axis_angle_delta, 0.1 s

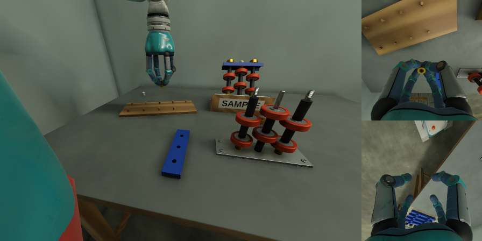R 355 -285 218, 0 0 -100, 94 33 0, 57, tips 0 -35 123, 35 0 123, 0 35 123, -35 0 123. L 386 380 134, 0 1 -100, 98 -21 -1, 10, tips 0 11 122, 11 0 123, 0 -12 122, -12 0 122. Base. Head 44 30. Camera 142 63 217, 62 60 -50, 69 -72 0

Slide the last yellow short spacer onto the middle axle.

right position: 0.0 0.0 0.0; gripper: 5.7; thumb: 0.0 0.0 0.0; index: 0.0 0.0 0.0; middle: 0.0 0.0 0.0; ring: 0.0 0.0 0.0
left position: 0.9 -6.0 1.8; rotation: -0.65 0.05 0.75 0.1; gripper: 0.0; thumb: 0.0 -1.2 -0.7; index: -1.9 0.0 -1.2; middle: 0.0 1.8 -1.1; ring: 1.8 0.0 -1.2
base: 0.0 0.0 0.0
